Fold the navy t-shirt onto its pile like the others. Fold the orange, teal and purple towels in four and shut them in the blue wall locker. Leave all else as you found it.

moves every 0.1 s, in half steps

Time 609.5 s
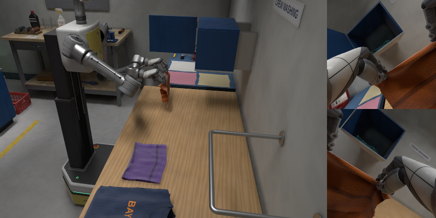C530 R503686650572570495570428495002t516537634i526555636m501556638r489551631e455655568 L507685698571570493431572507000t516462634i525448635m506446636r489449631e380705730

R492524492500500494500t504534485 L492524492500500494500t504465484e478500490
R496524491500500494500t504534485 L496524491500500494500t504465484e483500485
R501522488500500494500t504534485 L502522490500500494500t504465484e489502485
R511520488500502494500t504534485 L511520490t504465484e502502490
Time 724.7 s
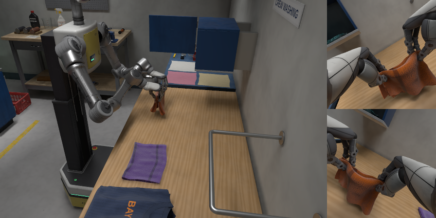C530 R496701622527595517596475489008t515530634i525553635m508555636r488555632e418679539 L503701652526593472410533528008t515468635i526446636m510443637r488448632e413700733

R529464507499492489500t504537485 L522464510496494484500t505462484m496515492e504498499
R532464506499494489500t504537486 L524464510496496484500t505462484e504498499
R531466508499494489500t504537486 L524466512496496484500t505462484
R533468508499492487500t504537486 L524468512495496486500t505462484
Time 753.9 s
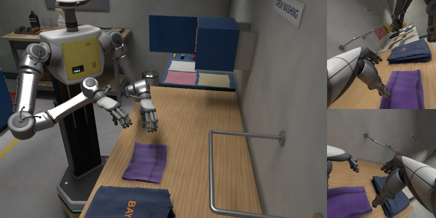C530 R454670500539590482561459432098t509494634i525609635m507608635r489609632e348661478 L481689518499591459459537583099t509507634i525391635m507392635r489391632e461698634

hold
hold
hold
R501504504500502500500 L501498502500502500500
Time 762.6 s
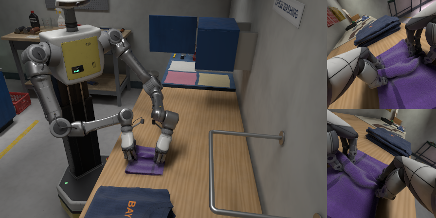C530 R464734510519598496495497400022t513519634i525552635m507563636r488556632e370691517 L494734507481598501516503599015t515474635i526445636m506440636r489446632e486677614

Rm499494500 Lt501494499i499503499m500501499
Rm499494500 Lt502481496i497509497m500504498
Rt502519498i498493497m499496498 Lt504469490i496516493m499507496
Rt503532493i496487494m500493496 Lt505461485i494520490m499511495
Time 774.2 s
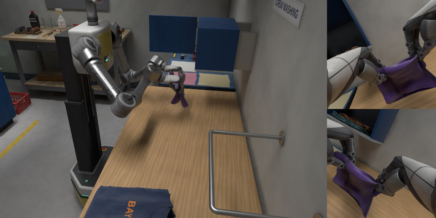C530 R529684617539590518592461497005t515531634i525552635m502553636r489547629e451662528 L533684648547582469419554520005t516465634i527445636m505443636r489448632e432704715

Rt504537485 Lt504464484
Rt504537485 Lt504464484
Rt504537485 Lt504464484
Rt504537485 L498498501t504464484
R498496501t504537485 L498496501t504464484
R499490504500500498500t504537485 L499490504500500498500t504464484
R500482508499500496500t504537485 L500482508499500496500t504464484
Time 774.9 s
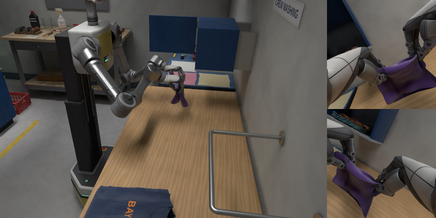C530 R529683617540590518592460496005t515531634i525552635m502553636r489547629e451662528 L533684648548582469419555520005t516465634i527445636m505443636r489448632e432704715

R502468515498500493500t504537485 L502470517498500493500t504464484
R503456519498498491500t504537485 L504458524497500489500t504464484
R504446524499498489500t504537485e529482516 L506448526497500487500t504465484
R505442528499498489500t504537485 L505442528498500485500t504465484
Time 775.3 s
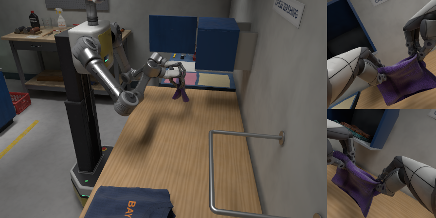C530 R530675621545588517589455497005t515531634i525552635m502553636r489547629e455661531 L534675652553578467423561519005t516465634i527445636m505443636r489448632e434703718

R505440528497498489500t504536485 L504440532498502485500t504465484
R503440530497500489500t504536485 L504442532498500485500t504465485
R503440530499504487500t504536485e535484532 L502442532496496484500t504465485
R503440530499506487500t504536485e536484536 L502442532494492482500t504465484
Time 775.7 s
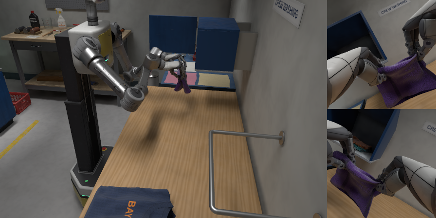C530 R532662627552584516585448497005t515532634i525552635m502554636r489547629e462658537 L536663658562571466430569518005t516464634i527444636m505443636r489448632e437702723

R502442532499508489500t504536485e537484542 L502442532492490482500t504465484
R502442532499508489500t504536485e536484546 L502442533492488482500t504465484
R502442533499508487500t504536485e536482546 L502444533494488482500t504465485
R502442533499508487500t504536485e535482548 L502444533494488482500t504465485
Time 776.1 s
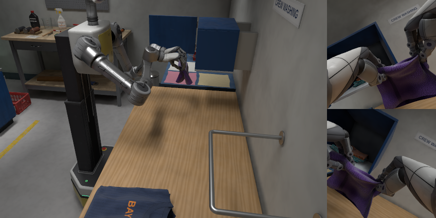C530 R533650634559579512580441493005t515532634i525553635m502554636r489547629e470654547 L538650665573561468439578509005t516464634i527444636m505443636r489448632e437702721

R501444535499508487500t504536485e535480550 L504446534494490482500t504465485m501513493
R501446535499508487500t504536485e533478550 L503448536494490482500t504465485
R501446537497508487500t504536485e532474551 L503448538494492482500t504465485
R500446539496506484500t504535485e530472553 L502446542497492481500t504465485
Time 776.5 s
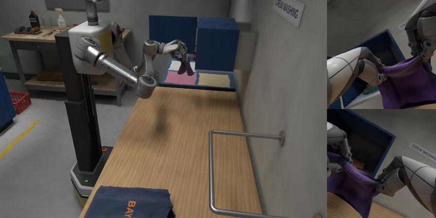C530 R535638642567574508574434489005t516532634i525553635m502554637r489547629e478649559 L539639673582550471449586502005t516464634i527444636m507442637r489448632e438702720

R501448544496506484500t504535485e528472552 L502448542499492481500t504465485
R503450544498506485500t504535486e526470554 L502450542499494481500t504465485
R503452546498506483500t504535486 L503454546499494481500t504466485
R505456547496506483500t504535486 L505458547499492481500t504466485
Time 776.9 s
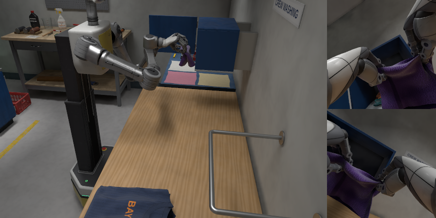C530 R536628652575566503566426487005t516533634i525553635m502554637r489547629e483643571 L541628683589538474461592498005t516464634i527444636m507442637r489448632e440700724

R506462549497506481500t504535486 L508462549497492479500t504466485
R510466552497506479500t504535486e515472553 L512468550496494476500t504466485m499514493
R517470554498506477500t504535486e514470553 L517472554496492476500t504466485
R526476554498506475500t504535486e510474552 L526476554496492476500t504466485
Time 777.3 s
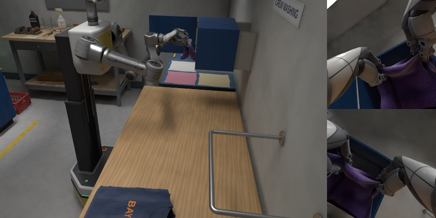C530 R539620663584554498554417486004t516533634i526553635m502554637r489547629e487637583 L544620694595523478475597494004t516464634i527444636m508442637r489448632e439701724

R532484543498506475500t504534486 L534482544496492474500t504466485
R538490530498504477500t504534486 L540490531496494476500t504466485
R543492517499502479500t504534486 L543494517497496479500t504466485
R544496507498500483500t504534486 L543494509498498483500t504466485
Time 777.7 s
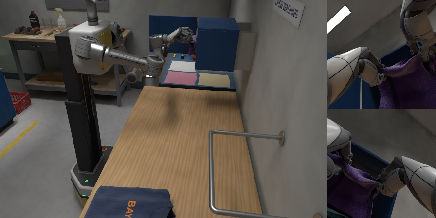C530 R548617671592540493539409486004t516534634i526554636m502555637r489547629e488634591 L553617702598506481492599491004t516464634i527444636m508442637r489448632e442701715

R532498502499500487500t504534486 L532496504497498489500t504466485
R519498499t504534486 L518498501498498493500t504466485
R507498498t504534486 Lt504466485
Rt504534486e501494496 Lt504466485
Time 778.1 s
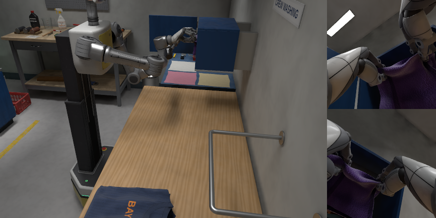C530 R554616672594535493534407486004t516534634i526554636m502555637r489547629e488633592 L558617703598500482498599489004t516464634i527444636m508442637r489448632e446700709

R497500495499500498500t504534486 Lt504466485
Rt504534486 Lt504466485
Rt504534486 Lt504466485
Rt504534486 Lt504466485
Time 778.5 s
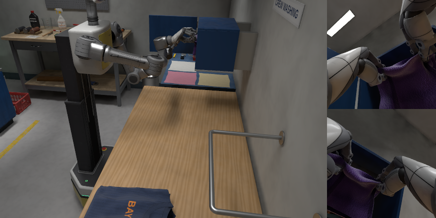C530 R554617672594534493533406487004t516534634i526554636m502555637r489547629e488632592 L558617703598500482498599489004t516464634i527444636m508442637r489448632e445700709

Rt504534486 Lt504466485
Rt504534486 Lt504466485
Rt504534486 Lt504466485
Rt504534486 Lt504466485
R499498496502500500500t504534486 L499498498t504466485
R503498497501500502500t504534486 L502496499t504466485
